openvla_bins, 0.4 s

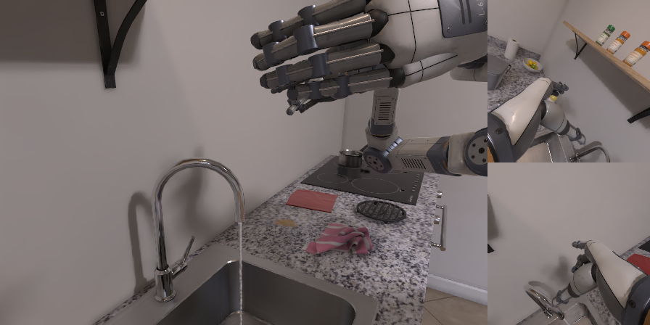R 89 -134 699, -84 54 9, -18 -44 88, 76, tips 15 -12 123, 24 123 115, 5 34 94, -9 31 89, -20 35 90. L 58 -106 294, -71 10 70, 68 -19 71, 96, tips 15 12 123, 21 -106 124, 4 -106 125, -13 -107 122, -28 -104 102. Camera 1455, -1 -96 -29

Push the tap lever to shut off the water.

129 158 148 163 88 107 203 128 128 128 128 128 128 128 128 128 128 128 128 129 127 124 128 128 128 128 128 128 255 128 128 128 128 128 128 128 128 128 128 128 128 128 128 128
